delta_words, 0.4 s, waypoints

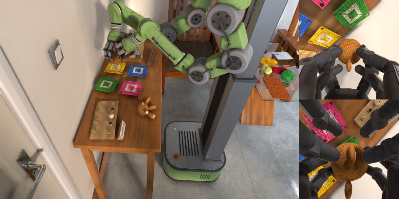R -183 662 1013, -7 92 -39, -67 -34 -66, 46, tips 19 -30 145, 18 32 145, -18 32 145, -18 -30 145. L -147 623 991, -59 74 32, -73 -31 -62, 22, tips 18 19 147, 18 -19 147, -18 -19 146, -18 19 146. Base. Camera 1643, 1 70 72, 100 -2 0

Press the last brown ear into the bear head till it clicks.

R away 1 tipaway 0 close 15t498545475i500439459m500439458r500559459 L right 8 up 16 near 2 tipnear 1 cw 1 open 1t500501500i500500500m500501500r500500499 B500500500
